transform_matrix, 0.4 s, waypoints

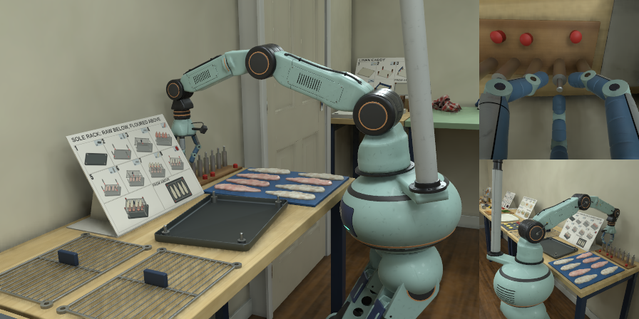R 573 -331 88, 0 1 -100, 87 49 0, 28, tips 0 -24 146, 19 11 146, -19 11 146. Base. Camera 358 1439 495, 1 -97 -23, -100 0 -4
matrix: -0.487 0.873 -0.002 0.573 0.873 0.487 0.006 -0.331 0.006 0.001 -1.000 0.088; gripper: 0.028; thumb: 0.000 -0.024 0.146; index: 0.019 0.011 0.146; middle: -0.019 0.011 0.146
base: 0.000 0.000 0.000

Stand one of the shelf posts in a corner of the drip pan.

matrix: -0.487 0.873 0.000 0.573 0.873 0.487 0.005 -0.331 0.004 0.003 -1.000 0.063; gripper: 0.017; thumb: 0.000 -0.020 0.145; index: 0.016 0.009 0.145; middle: -0.016 0.009 0.145
